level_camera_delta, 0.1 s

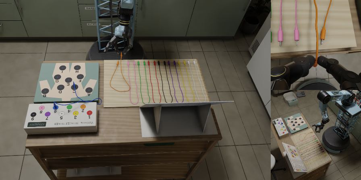R -25 1129 1165, -7 87 -48, -100 -4 6, 2, tips 0 -13 177, 30 105 171, 0 12 179, -30 106 171. Base. Camera 1970, 5 80 60, 100 -6 0

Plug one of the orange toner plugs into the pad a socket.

R492458489500500500498t500506498i500501499m500490495r500499500 B500500500
